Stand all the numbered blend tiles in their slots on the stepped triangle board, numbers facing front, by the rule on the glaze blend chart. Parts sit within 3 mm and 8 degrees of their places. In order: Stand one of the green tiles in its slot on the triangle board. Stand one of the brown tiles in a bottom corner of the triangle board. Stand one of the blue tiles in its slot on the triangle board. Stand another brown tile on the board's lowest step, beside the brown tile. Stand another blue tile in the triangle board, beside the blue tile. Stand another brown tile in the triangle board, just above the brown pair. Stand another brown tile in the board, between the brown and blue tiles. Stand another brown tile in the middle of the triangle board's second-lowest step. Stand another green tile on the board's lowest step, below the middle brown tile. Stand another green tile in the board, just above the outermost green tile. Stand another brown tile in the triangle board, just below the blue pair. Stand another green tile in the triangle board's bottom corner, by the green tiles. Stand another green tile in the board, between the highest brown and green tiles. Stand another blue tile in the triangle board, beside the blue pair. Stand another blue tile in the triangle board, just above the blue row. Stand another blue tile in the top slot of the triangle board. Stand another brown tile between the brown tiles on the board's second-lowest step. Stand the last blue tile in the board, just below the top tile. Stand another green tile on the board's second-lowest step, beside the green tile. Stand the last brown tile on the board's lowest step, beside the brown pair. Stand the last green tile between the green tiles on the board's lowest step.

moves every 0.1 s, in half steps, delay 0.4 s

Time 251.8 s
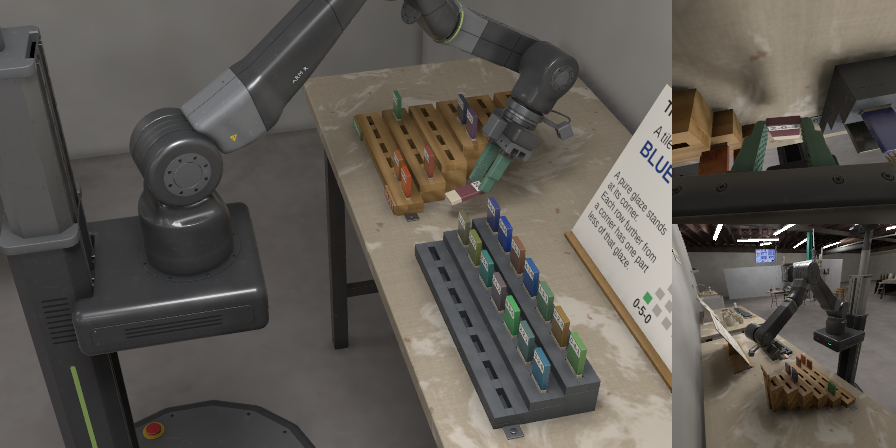C537 R554727587453585475522484404035e510621585

R504476501494494470500
R502474502495494473500
R501474504497494473500
R501476504497494473500
R499476504499496473500
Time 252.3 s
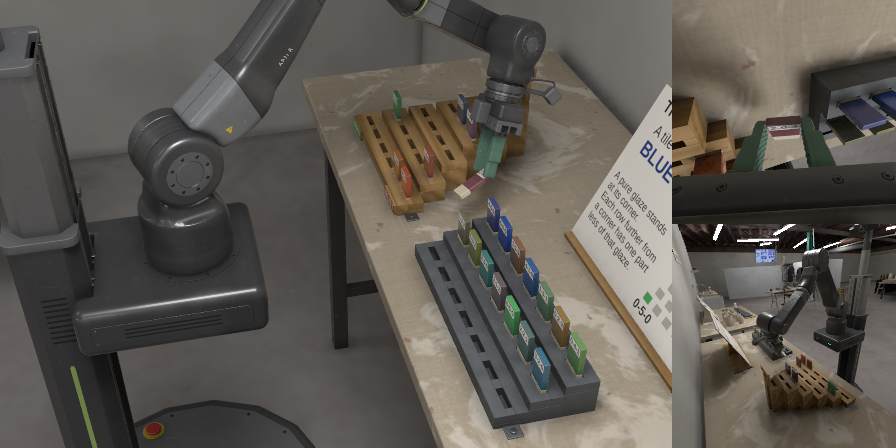C537 R556720587480592466522470407035e498608586

R499476506501496476500
R499476506501496476500
R498482512503494476500
R493488517505494476500
R490492518504496478500
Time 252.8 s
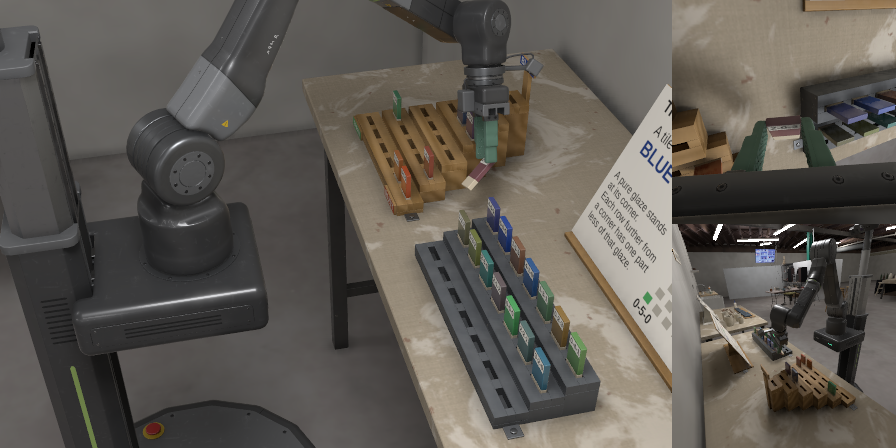C537 R557714588506593463518462409035e488600585

R490494520506496479500
R490492522506494479500
R488492520508494479500
R488492520510496482500
R490494520510496482500
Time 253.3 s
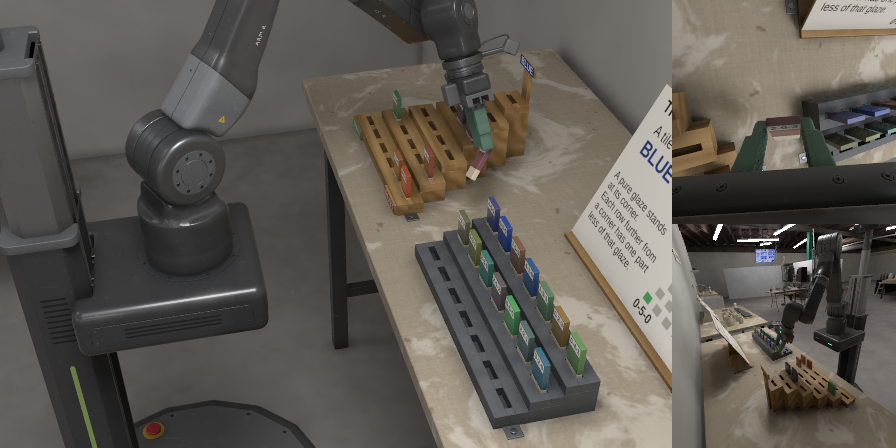C537 R556710592527590466513461409035e480594584

R488496522512494482500
R485496524514494482500
R485496524513494484500
R487496526515494485500
R487498526517494485500
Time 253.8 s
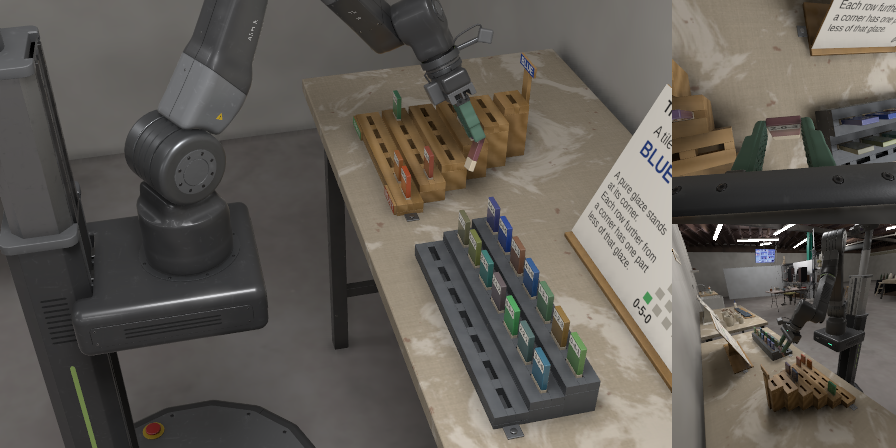C537 R553708598545586474510466407035e474591583

R487498524517494487500
R488498522519492487500
R488498522519492487500
R488498520518492489500
R488500520518494491500
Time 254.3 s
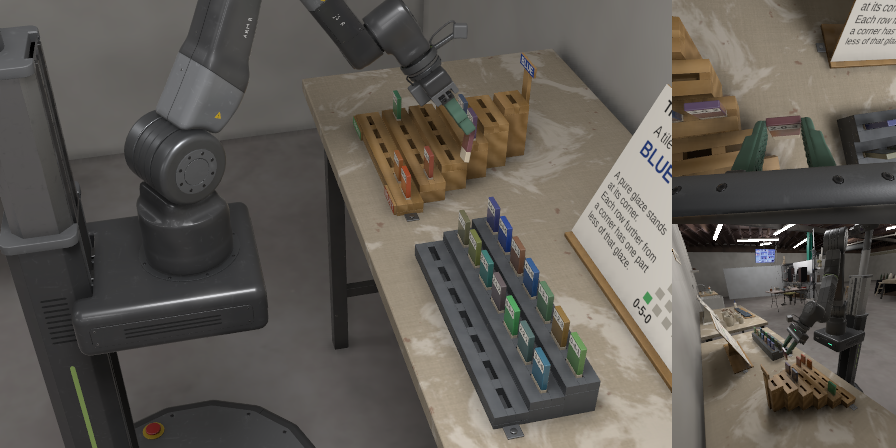C537 R550708605558580487511477403035e471589582

R488502518516494493500
R488502518513494494500
R488500518511496496500
R489500516509496496500
R492500511
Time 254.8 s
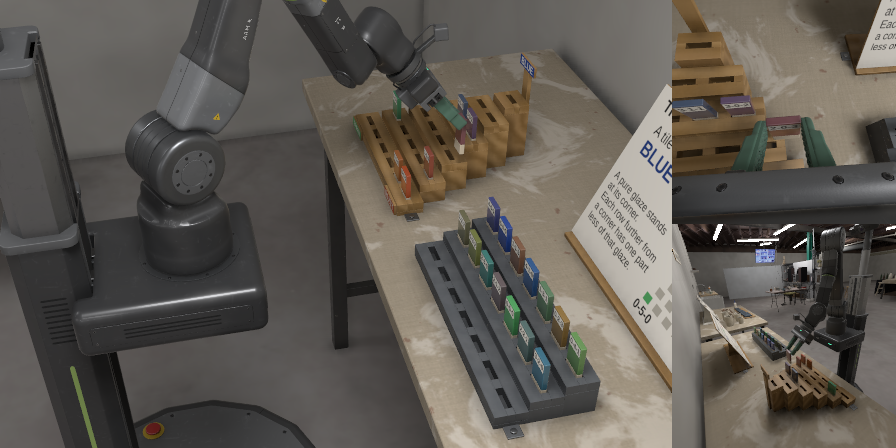C537 R547708611567574504515491402035e472588577

hold
hold
R500498498
hold
hold
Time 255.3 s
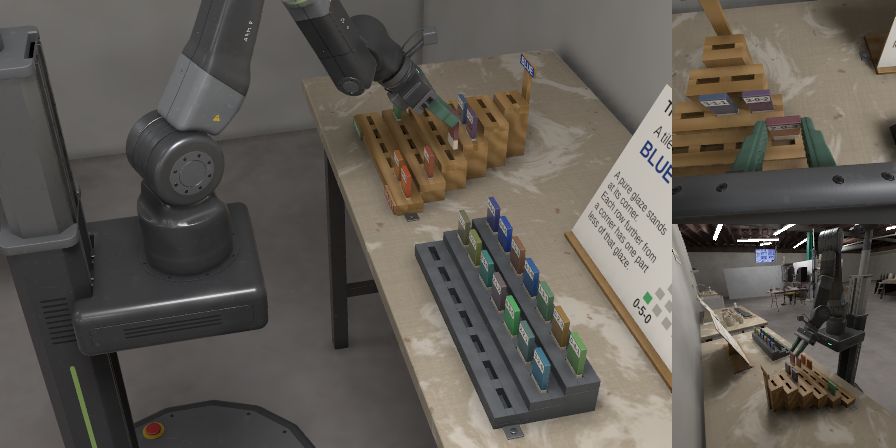C537 R544709616569571512519499402035e473588576

R498502500502500500500
R495504503
R496506501502500498500
R498506502
R498506500
R498506500
R498508500
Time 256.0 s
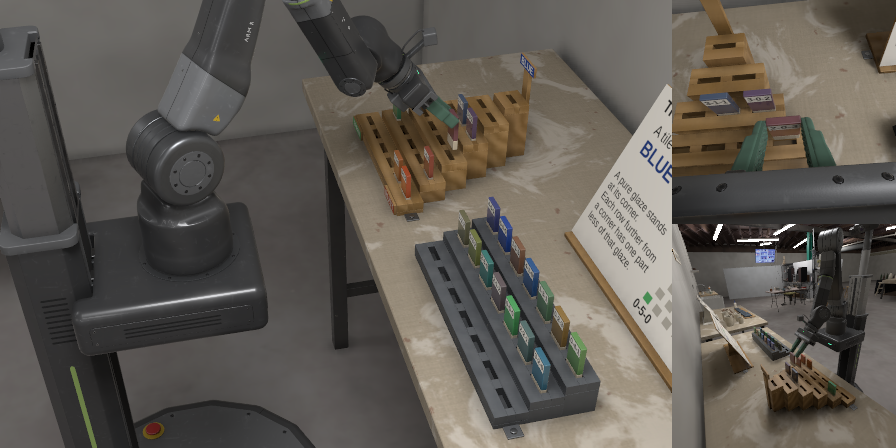C537 R544709616569571513519500402035e474588576

R498508500
hold
hold
hold
R498502500
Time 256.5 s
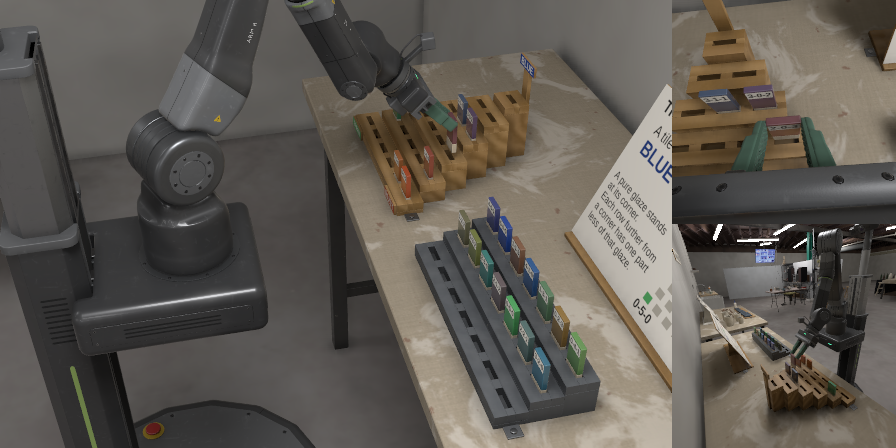C537 R544711617570570514519500402035e476589577

R496506499500500502500
R496508499
R496506497
R496506497
R496508497
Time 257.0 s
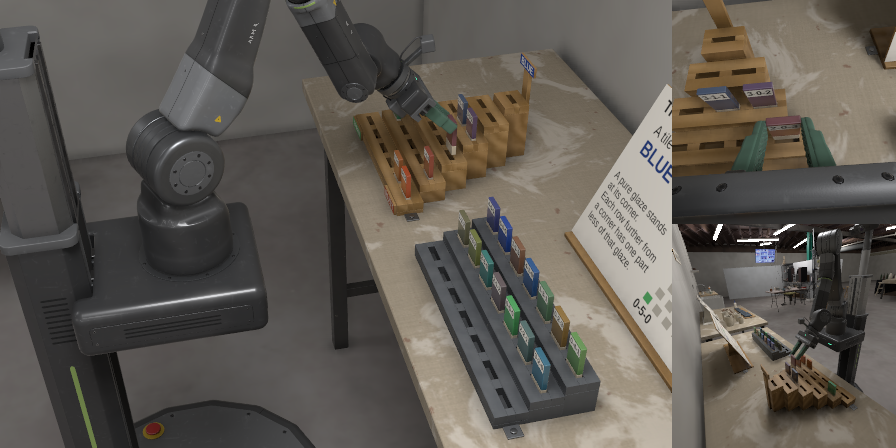C537 R544713617570571513519500402035e476590578

R498514500
R498520500
R498520498
R498514498
hold
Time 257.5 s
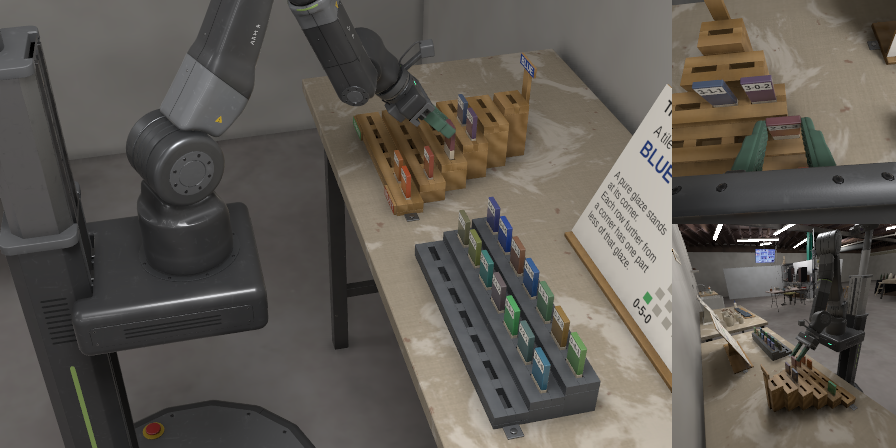C537 R543715617569571513519500402035e478591579

hold
R498500500500500502510
hold
hold
R498500500500500500500
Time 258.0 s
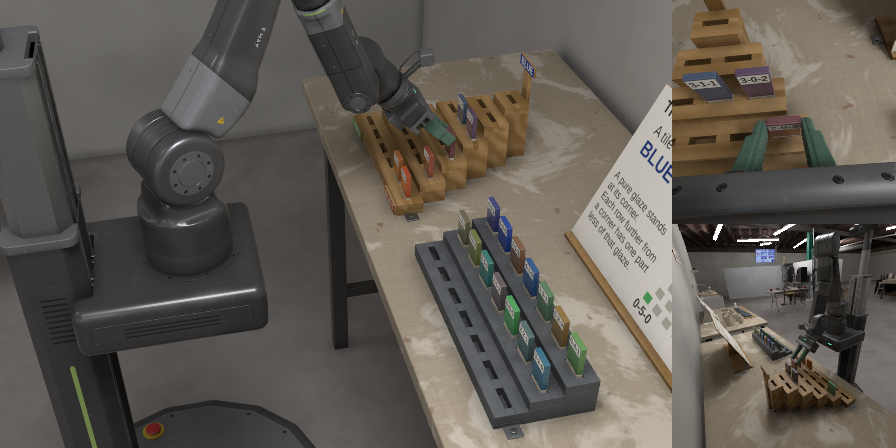C537 R543719617569571513519500402035e481593580

hold
hold
R498496498
R498484498
R499468496
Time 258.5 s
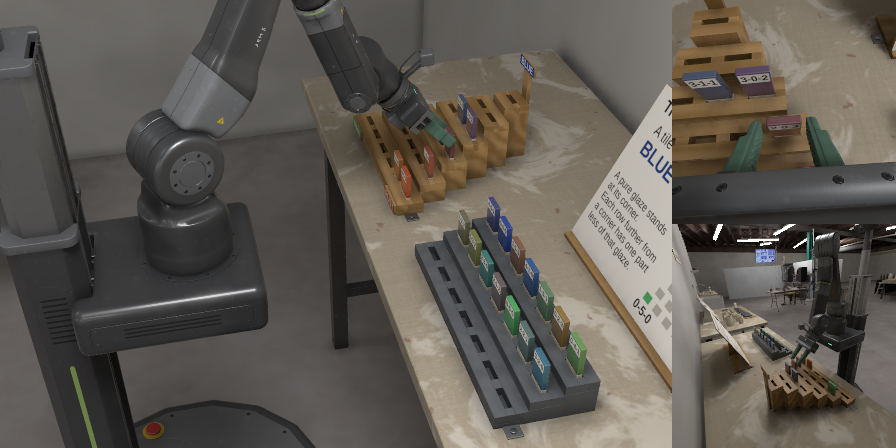C537 R543719617569571513519500402045e481594580

R498454487500500502500
R499450473499500506500
R501462453497500514500
R502476437496500522500
R502488439496500522500
R499496453497500518500
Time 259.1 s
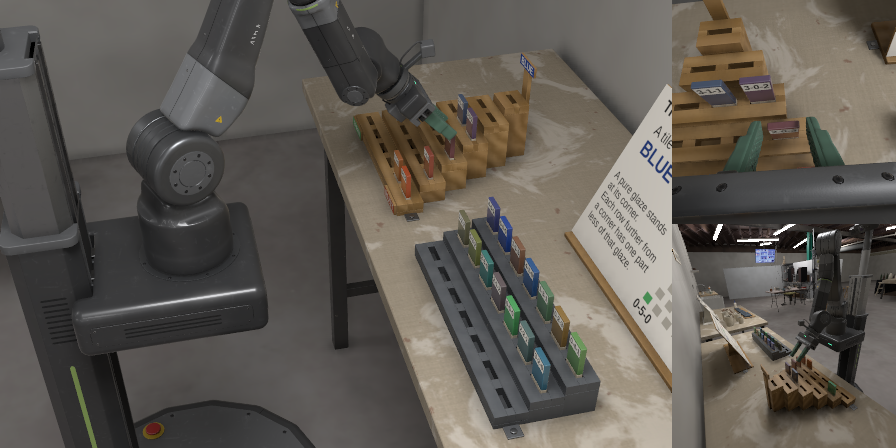C537 R543713616568572513519500402045e477590577

R499500463497502514500
R501500465496502511500
R501500465496500511500
R499502465495500513500
R498502459495502515500
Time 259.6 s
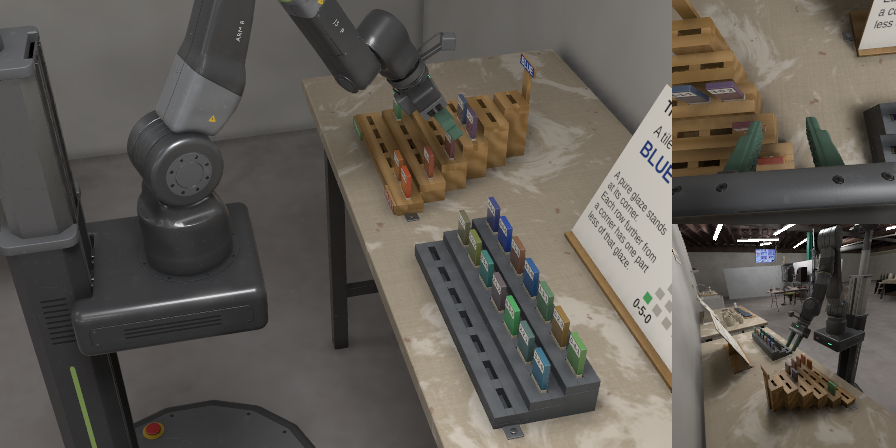C537 R544707603556582511519500402045e469584569

R497502453495500517500
R498502449494500519500
R498502447494500521500
R497504430493500527500
R497504412493500535500
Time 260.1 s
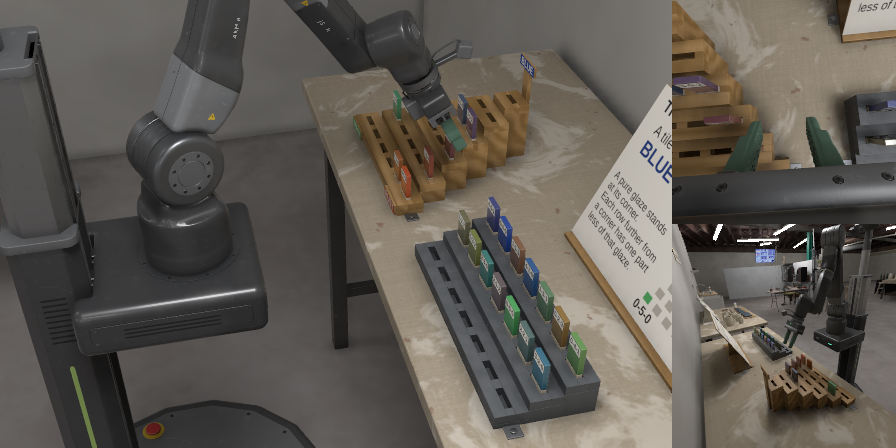C537 R544708593546588509519500402045e466583570

R498504404492500539500
R500506404493500537500
R500514416492500531500
R499522431493500523500
R498528457495500513500
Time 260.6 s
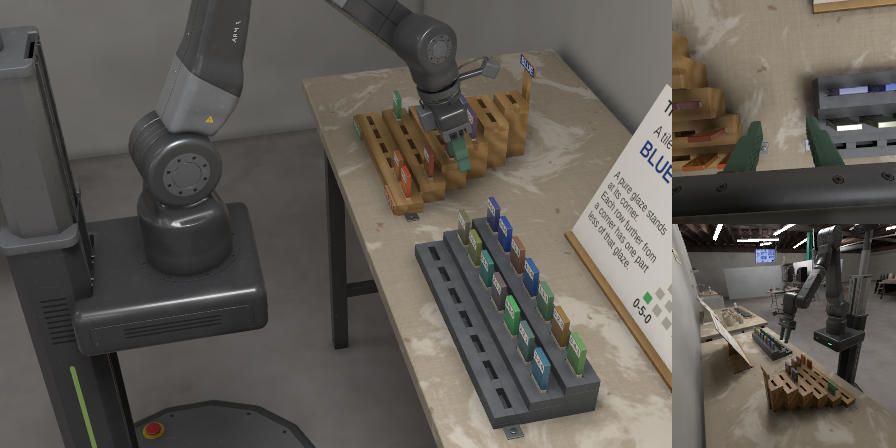C537 R544709576525597505519500402045e468583564

R497532483
R496522497
hold
R498500500
hold
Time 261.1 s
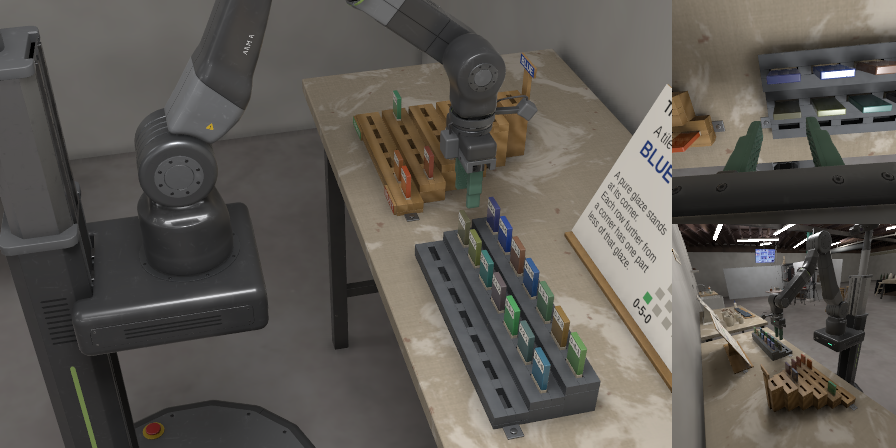C537 R544713557500600501519501402045e480588559

hold
R498508500
R498520500
R498532500
R498540500
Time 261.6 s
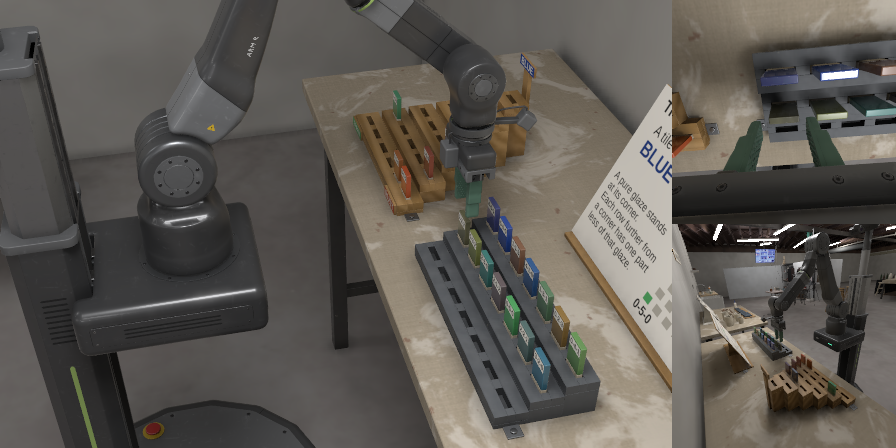C537 R544716556500600500519500402045e482589559

R496536499
R496526499
R498512500
hold
hold
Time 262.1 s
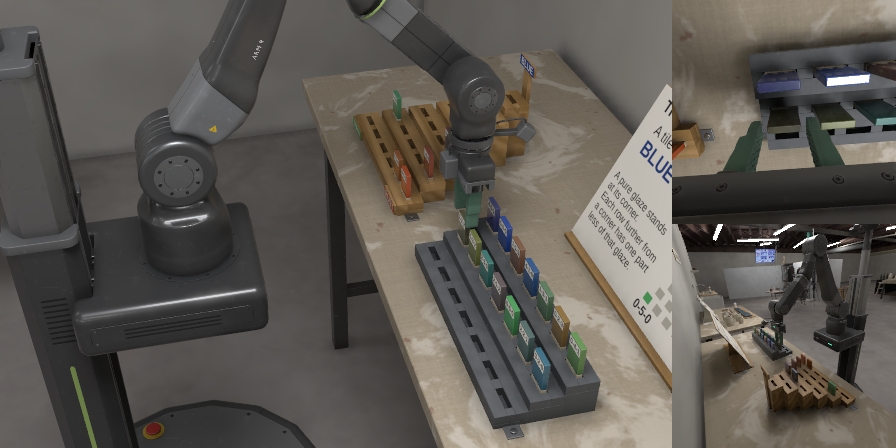C537 R544723557500600500519500402045e487592560

R498498500500500500460
R498498500500500500460
R498500500500500500460
hold
R498500500500500500490
R498500500500500500490
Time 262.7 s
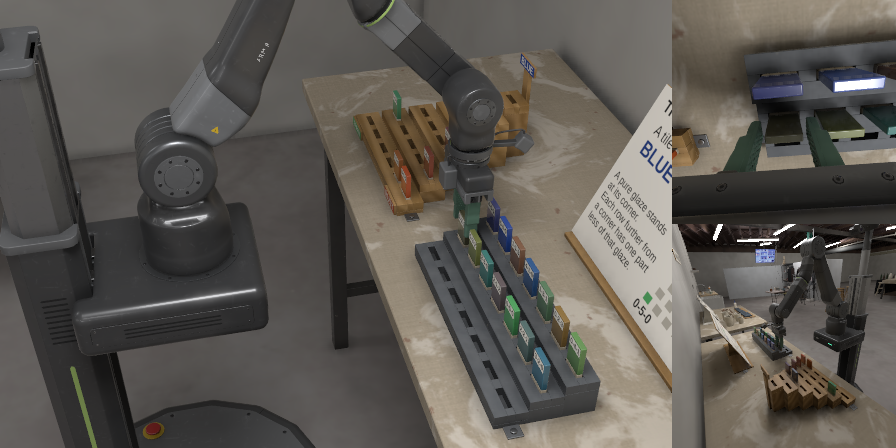C537 R544727556500600500519500402045e489593561

R498498500500500500490
R498486500
R498468500
R497440506
R495416513
R490416541
R484432570
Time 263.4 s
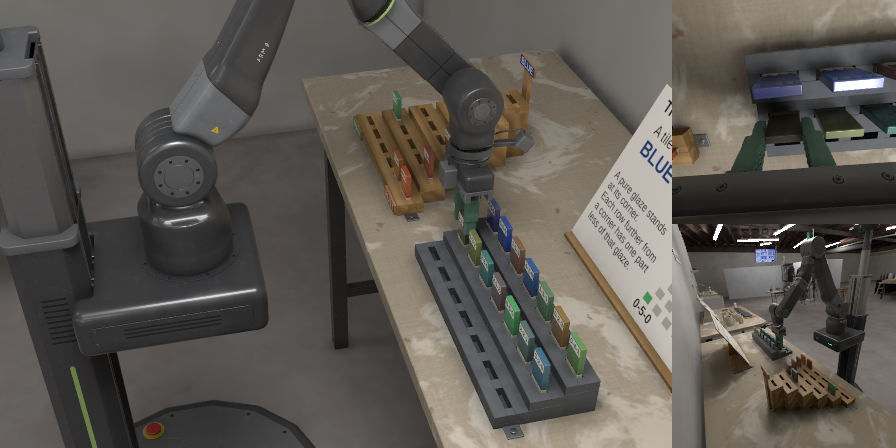C537 R544726556500600500519500402035e489593561

R479458596
R478480606
R477492610
R476498612
R476500612
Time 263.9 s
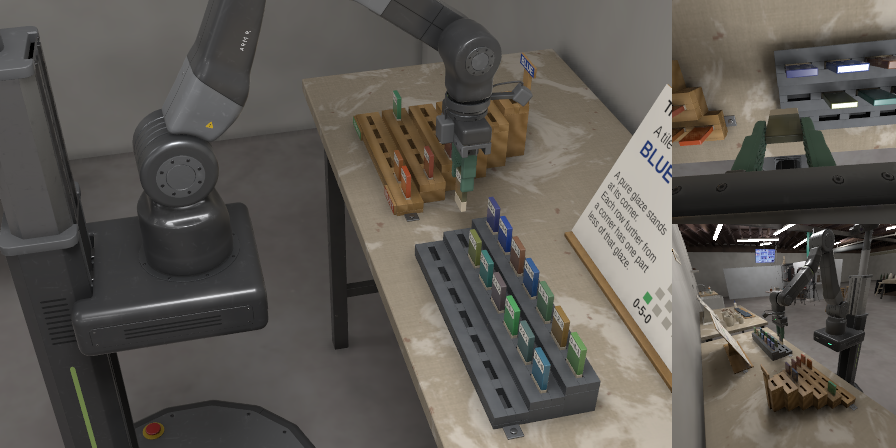C537 R543709563500600500519500402035e475585561

R476500612
R477498610
R477500610
R477502610
R477508608
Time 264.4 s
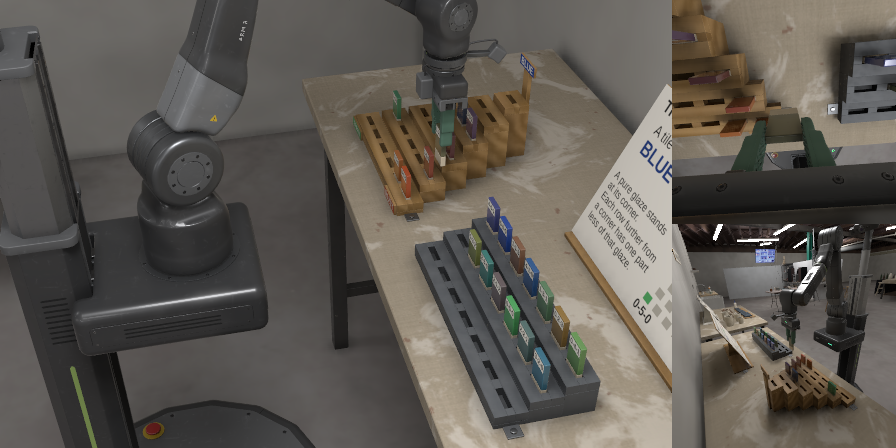C537 R537705594500600499519499402035e470586572

R480528594
R483550576
R489554545
R497544518
R498524500
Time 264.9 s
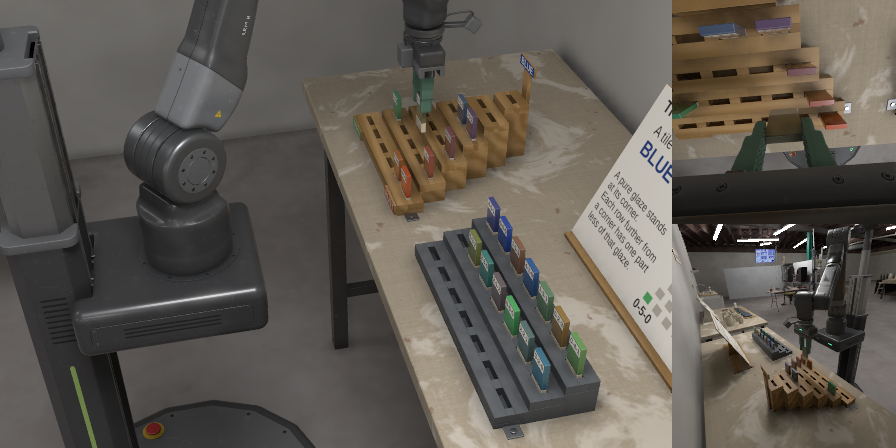C537 R531706624500600499519499402035e469590586

R498508498
R498500498
hold
hold
hold
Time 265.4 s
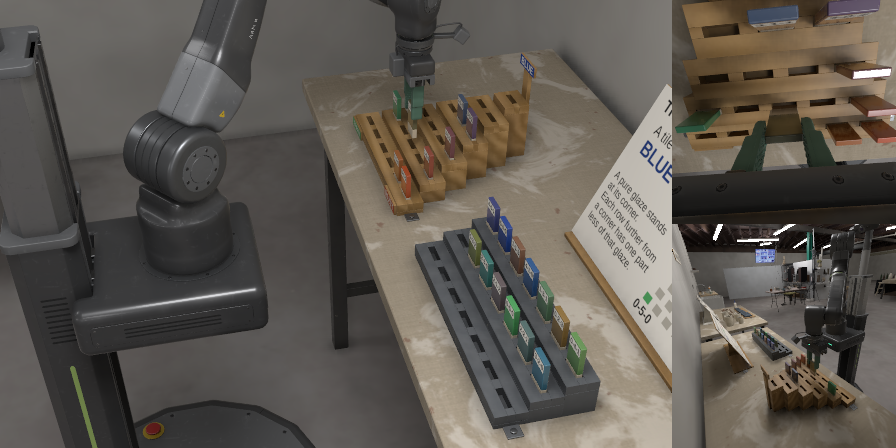C537 R528717635500600500519500402035e472596596

hold
R499496496
hold
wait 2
R498508498
R498518498
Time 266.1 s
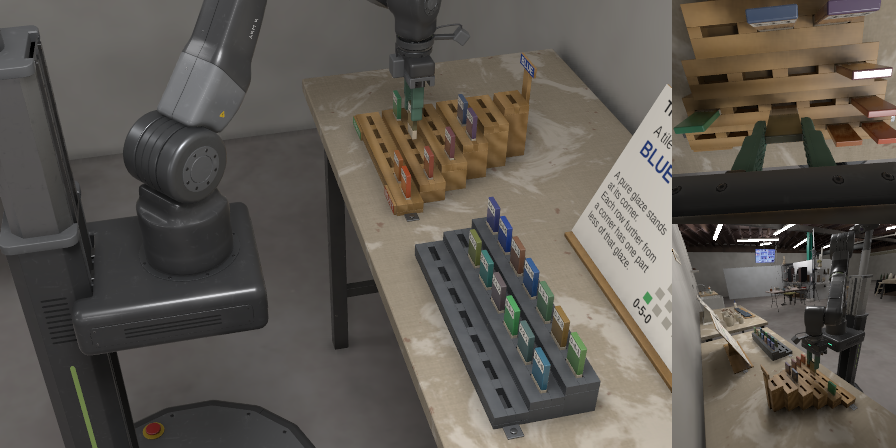C537 R529717635500600500519500402035e473596596

R498522498
R498522498
R498522498
R498522498
R496518497
R498512498
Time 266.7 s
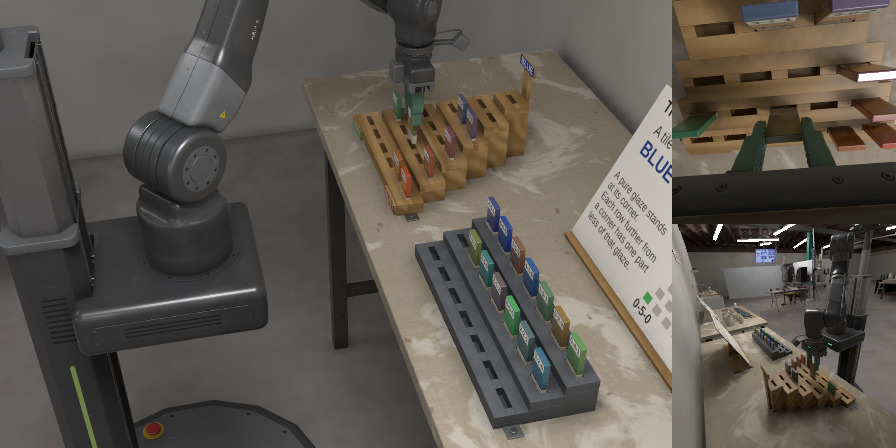C537 R529721635500600500519500402035e474597597

R498506498
hold
hold
R498498498500500500510
hold
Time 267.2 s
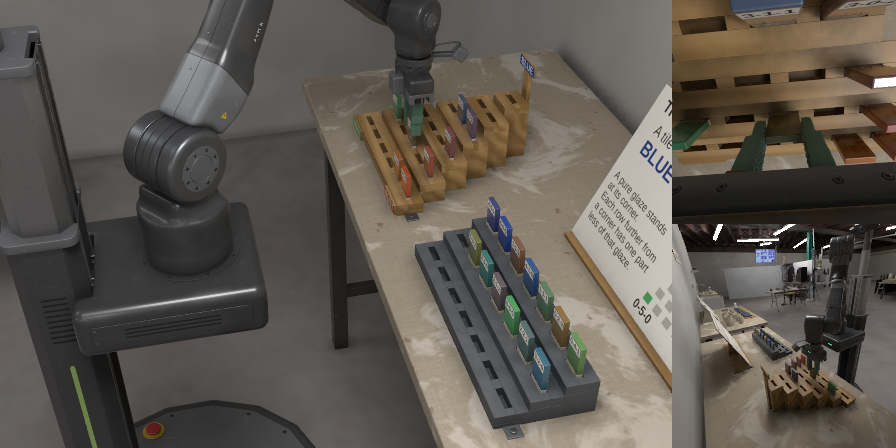C537 R528726635500600500519500402035e476600600

hold
hold
R498490498
R498474498
R499450494
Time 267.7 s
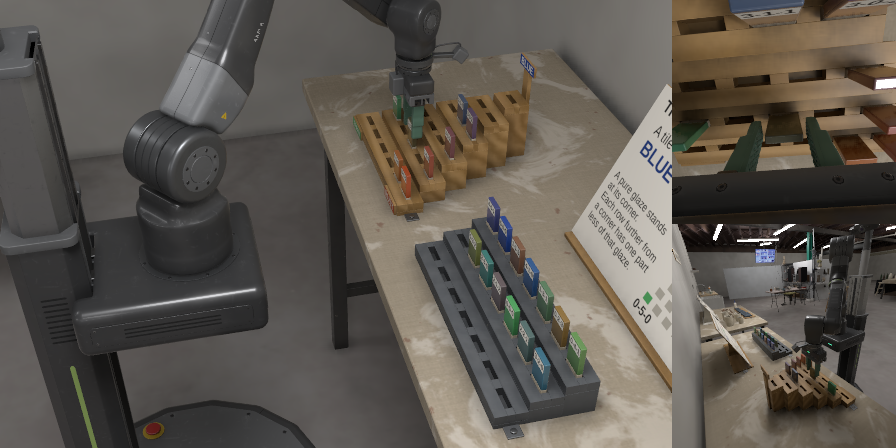C537 R529727635500600500519500402045e476600600

R500428488
R504426466
R511444433
R516466405
R521484394
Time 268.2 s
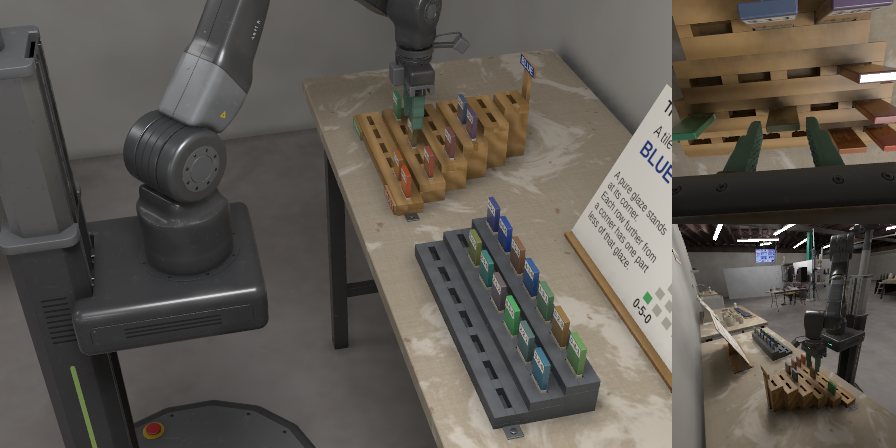C537 R529719635500600500519500402045e474598597

R521494390
R520498388
R520496388
R519496390
R519498390
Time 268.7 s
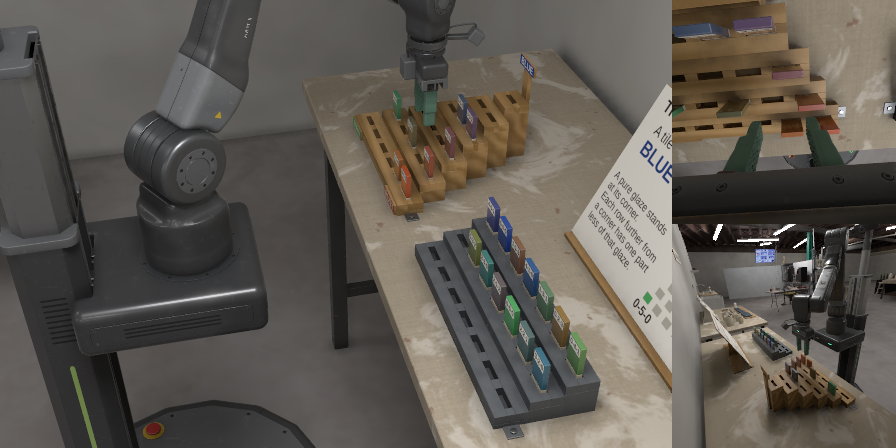C537 R533709614500600500519500402045e471589583

R519498390
R522496388
R522496388
R519498390
R519498390
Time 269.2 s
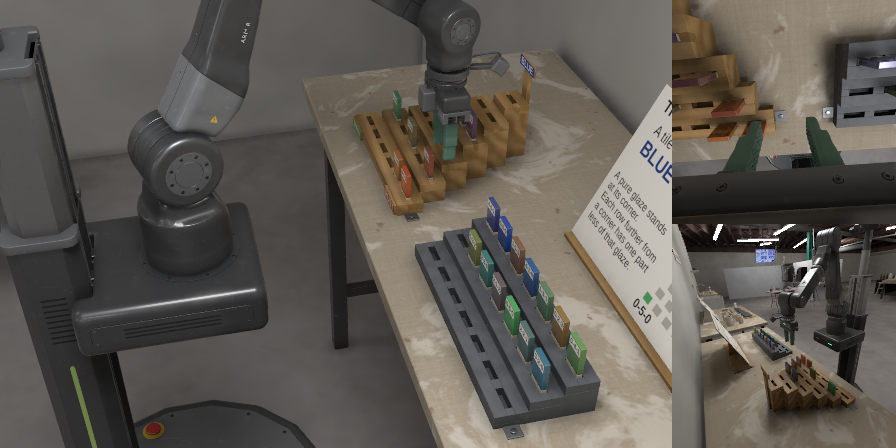C537 R538708584500600501519501402045e473586570

R520506396
R518524406
R513536431
R505538462
R500528488
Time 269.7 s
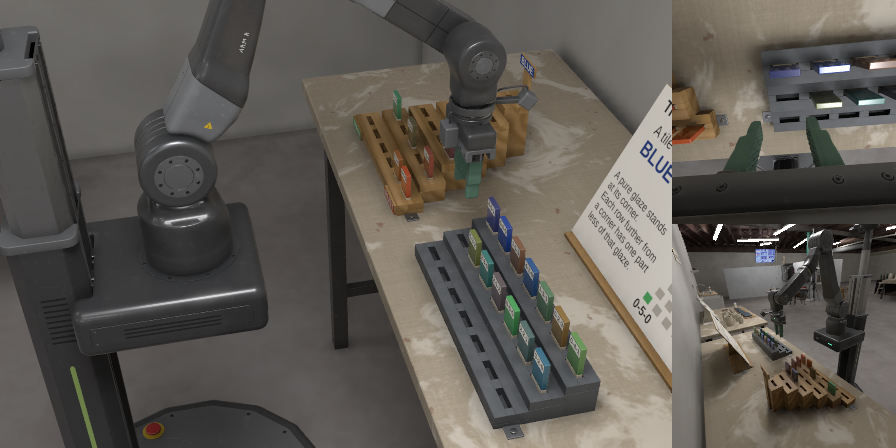C537 R544708558500600501519501402045e476586558

hold
hold
hold
R498500500
R498506500
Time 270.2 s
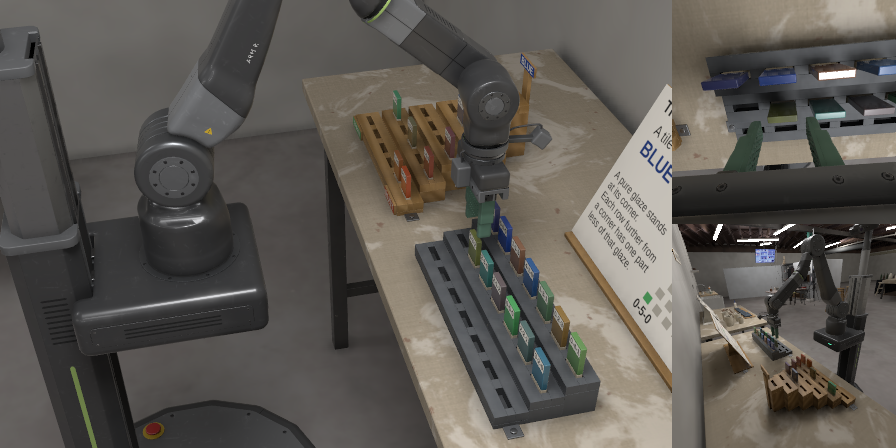C537 R547716542500600500520500402045e485590552

R498516502
R498528502
R498538502
R498538500
R498528500
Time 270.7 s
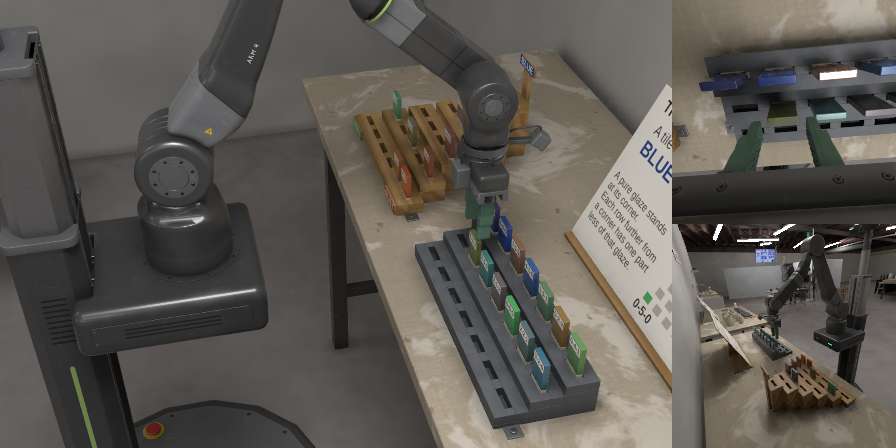C537 R547717542500600500519500402045e485590553

R498516500
hold
hold
R498498500500500500460
R498498500500500500460
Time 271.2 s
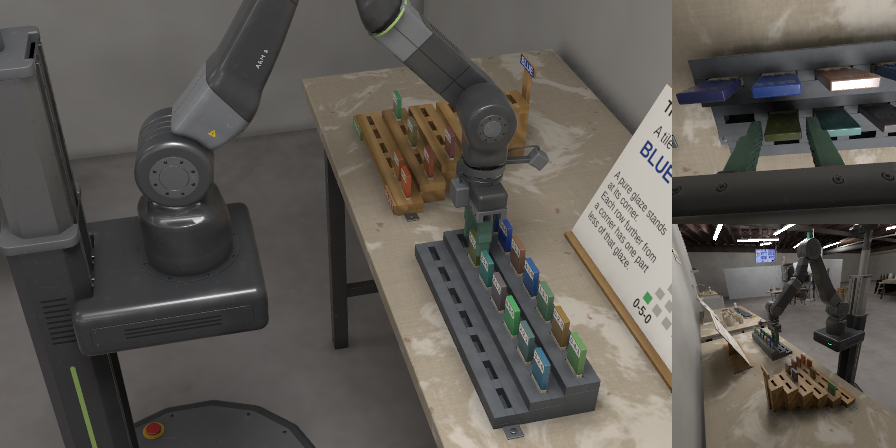C537 R547726542500600500519500402045e491594553

R498498500500500500460
hold
R498500502500500500463
hold
R498496502
R498484500
R498464500
